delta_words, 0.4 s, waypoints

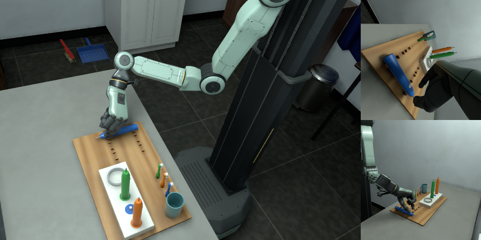R -146 933 755, -51 82 -27, 46 0 -89, 14, tips 19 33 148, 21 79 150, 8 53 89, -13 48 79. Camera 1836, 11 74 66, 99 -15 0

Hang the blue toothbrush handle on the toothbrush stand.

R left 4 down 30 near 2 tipaway 1 close 1t500500501i501499500m500500500r500501499
